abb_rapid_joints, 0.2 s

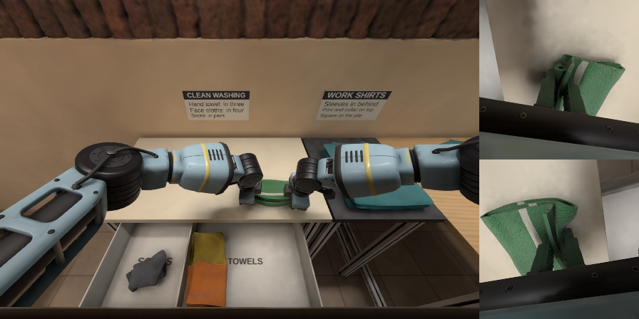R joints 104 32 -122 95 71 -54 -12, 510 -191 837, 22 -2 -97, -97 9 -22, 17. L joints 95 1 -110 69 75 -62 -20, 528 -29 837, 22 -3 -98, 97 -9 22, 13. Torso joints 485. Base. Head 0 44. Camera 135 0 1412, 72 0 -69, 0 -100 0
T_ROB_R: MoveAbsJ [104.4,31.9,-122.3,94.7,71.3,-53.7,-12.4], vmax, fine, tool0;
T_ROB_R: g_MoveTo 16.5;
T_ROB_L: MoveAbsJ [95.3,1.3,-110.4,68.8,75.2,-61.8,-20.2], vmax, fine, tool0;
T_ROB_L: g_MoveTo 13.1;
Set_torso [485.0];
Set_base [0.0,0.0,0.0];
Set_head [0.0,43.9];

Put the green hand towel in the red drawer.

T_ROB_R: MoveAbsJ [103.9,31.4,-122.1,92.8,72.4,-53.3,-14.0], vmax, fine, tool0;
T_ROB_R: g_MoveTo 8.7;
T_ROB_L: MoveAbsJ [94.7,0.4,-110.3,65.9,75.9,-61.9,-22.4], vmax, fine, tool0;
T_ROB_L: g_MoveTo 6.1;
Set_torso [483.9];
